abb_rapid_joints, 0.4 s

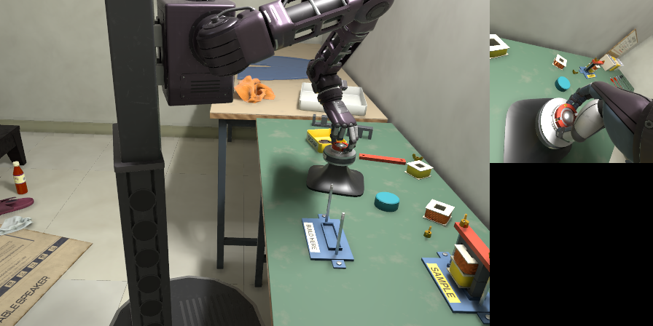R joints 113 5 -138 114 -88 77 -5, 410 -88 911, 0 0 -100, 24 -97 0, 41, tips 13 11 105, 20 64 106, 5 65 106, -9 36 47, -18 35 43. Torso joints 674. Base. Camera -135 -960 1338, 27 85 -44, 96 -29 4
MoveAbsJ [113.0,4.8,-138.2,114.4,-88.0,76.9,-5.2], vmax, fine, tool0;
g_MoveTo 40.5;
Set_thumb [12.9,11.3,104.6];
Set_index [20.0,64.2,105.7];
Set_middle [5.2,64.7,105.7];
Set_ring [-8.7,35.6,47.2];
Set_little [-18.2,35.2,42.8];
Set_torso [674.1];
Set_base [0.0,0.0,0.0];

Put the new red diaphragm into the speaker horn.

MoveAbsJ [112.6,4.7,-138.4,114.3,-88.3,76.8,-5.0], vmax, fine, tool0;
g_MoveTo 68.4;
Set_thumb [13.0,-7.3,103.6];
Set_index [20.0,83.5,104.6];
Set_middle [5.6,84.0,104.7];
Set_ring [-8.6,33.6,49.2];
Set_little [-18.2,34.2,43.8];
